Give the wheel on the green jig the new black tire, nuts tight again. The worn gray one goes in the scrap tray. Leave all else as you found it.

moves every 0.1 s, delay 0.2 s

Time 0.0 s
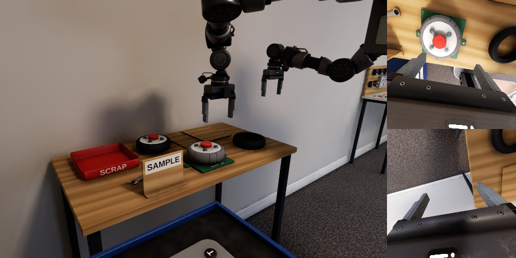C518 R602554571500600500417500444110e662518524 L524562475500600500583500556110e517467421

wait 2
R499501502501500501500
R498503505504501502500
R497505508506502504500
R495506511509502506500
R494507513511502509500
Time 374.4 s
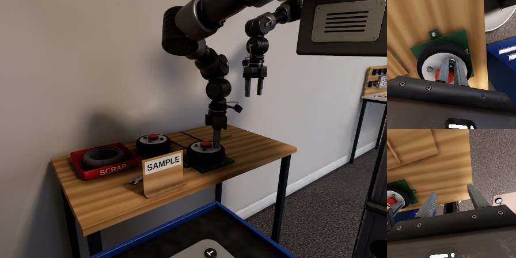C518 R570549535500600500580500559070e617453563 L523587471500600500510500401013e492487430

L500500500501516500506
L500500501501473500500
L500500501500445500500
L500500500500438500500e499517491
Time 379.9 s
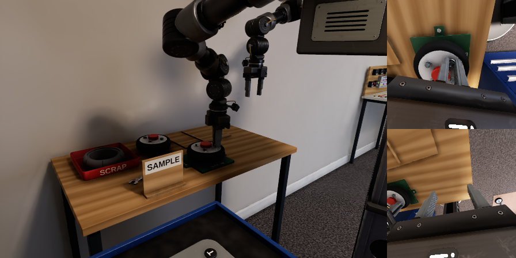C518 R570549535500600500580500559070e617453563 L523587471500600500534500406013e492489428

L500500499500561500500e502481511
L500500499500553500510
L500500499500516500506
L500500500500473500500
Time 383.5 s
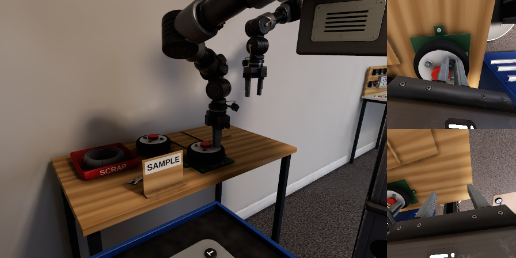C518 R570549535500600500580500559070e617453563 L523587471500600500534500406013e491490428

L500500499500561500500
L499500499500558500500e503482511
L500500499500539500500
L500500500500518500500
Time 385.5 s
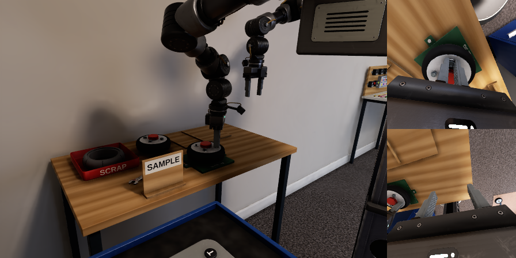C518 R570549535500600500580500559070e617453563 L523587471500600500469500405013e491486430

L500500500500474500500
L500500501500445500500
L500500501500438500500e499516491
L500500501500438500500
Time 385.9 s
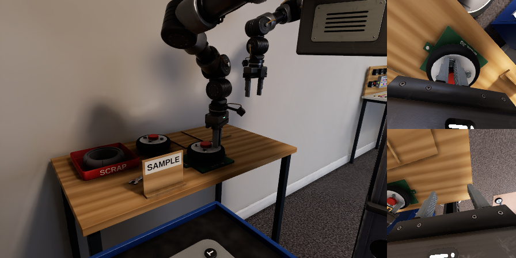C518 R570549535500600500580500559070e617453563 L523587471500600500462500408013e492483432

L500500501500446500497
L500500500500484500500
L500500499500527500500
L500500499500555500500
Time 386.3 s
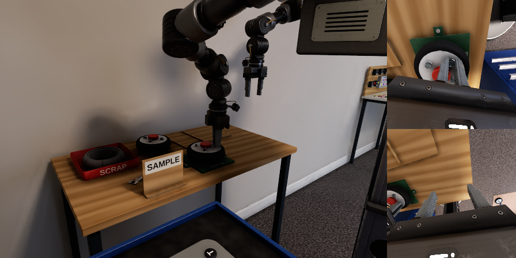C518 R570549535500600500580500559070e617453563 L523587471500600500531500405014e491489428

L500500499500562500500e501480511
L500500499500562500500
L500500499500554500510
L500500500500516500506
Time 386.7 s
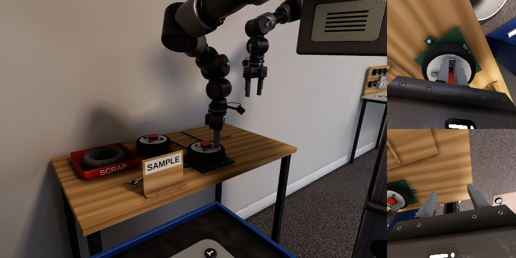C518 R570549535500600500580500559070e617453563 L523587471500600500469500405013e492486431

L500500501501473500500
L500500500501445500500
L500500500500439500500e498516490
L500500501500438500500
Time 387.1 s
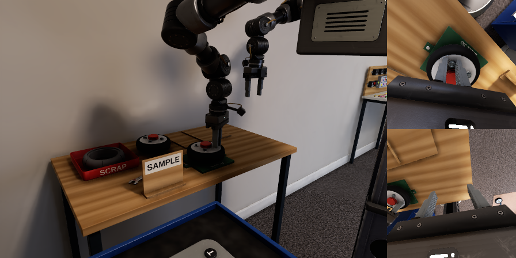C518 R570549535500600500580500559070e617453563 L523587471500600500462500407019e492483432

L500500501500445500491
L500500500500484500500
L500500500500527500500
L500500499500555500500e501482511
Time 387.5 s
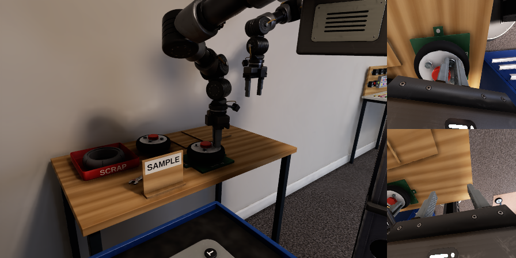C518 R570549535500600500580500559070e617453563 L523587471500600500536500407013e491490428

L500500499500562500500
L500500499500563500500
L499500499500554500510
L500500500500516500506
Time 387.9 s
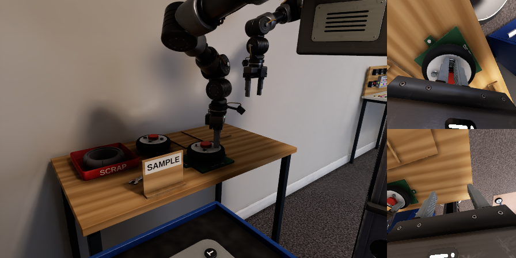C518 R570549535500600500580500559070e617453563 L523587471500600500469500405013e492485431

L500499500500473500500
L501500500500445500500e498515491
L500500501500438501500
L500500501500438500500
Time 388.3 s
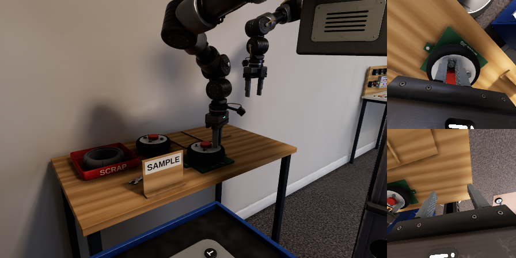C518 R570549535500600500580500559070e617453563 L523587471500600500462500408019e492483432

L499500501500446500491
L499500500500484500500
L501500500500527500500e501491506
L500500499500555500500
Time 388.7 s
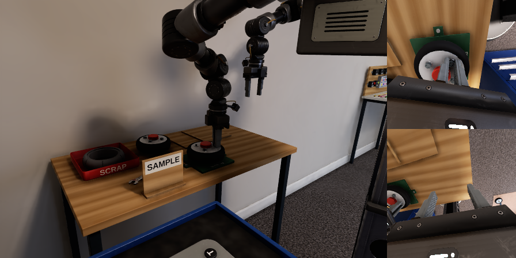C518 R570549535500600500580500559070e617453563 L523587471500600500531500405013e491490428

L500500499500561500500
L500500499500562500500
L500500499500558500500e502481510
L500500499501540500500
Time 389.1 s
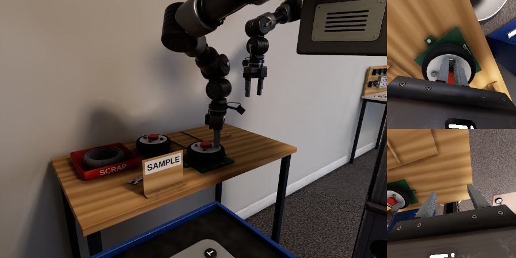C518 R570549535500600500580500559070e617453563 L523587471500600500479500402013e492486430

hold
hold
L500500500500500500500
hold
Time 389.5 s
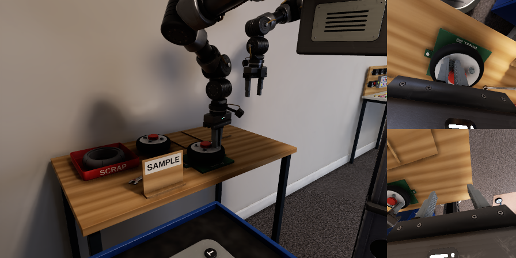C518 R570549535500600500580500559070e617453563 L523587471500600500431500428013e492481433

hold
L500500501500477500506
L500500501500454500500
L500500501500439500500
L500500501500439500500e499516491
L501500501500438500500
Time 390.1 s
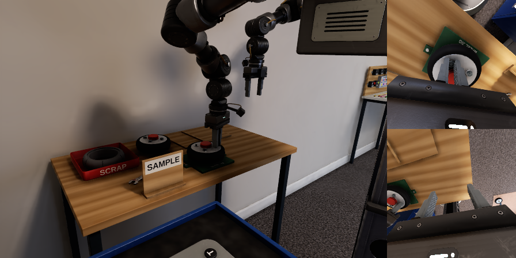C518 R570549535500600500580500559070e617453563 L523587471500600500453500412016e492483432

L500500501500446500491
L500500500500484500500
L500500499500527500500
L500500499500555500500e500482510
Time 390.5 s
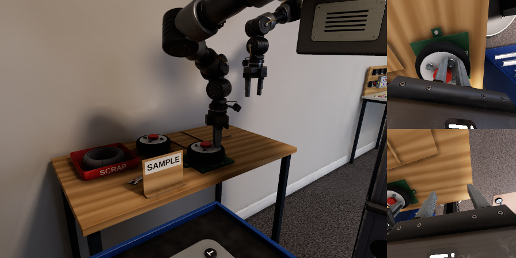C518 R570549535500600500580500559070e617453563 L523587471500600500530500405019e492490428

L501500499500561500500
L500500499500561500500
L500500499500554500506
L500499500500516500500
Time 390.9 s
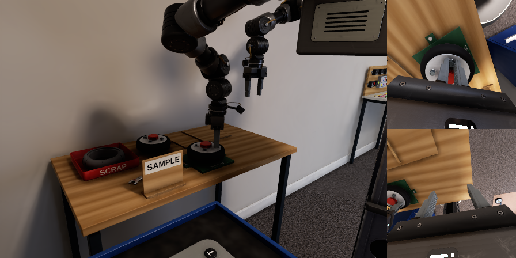C518 R570549535500600500580500559070e617453563 L523587471500600500479500402013e492485431

L500499500500473500500
L500500500500445500500
L500501500500438500500e499516491
L500500501500438500500
